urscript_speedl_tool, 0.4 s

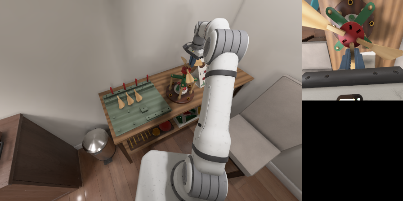R 274 503 696, 0 100 -1, -51 0 86, 9. Camera 776, 0 79 61, 100 0 0

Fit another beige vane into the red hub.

speedl(in_tool([0.000, 0.001, 0.018, 0.00, 0.00, 0.00]), a=5)
rq_move(255)
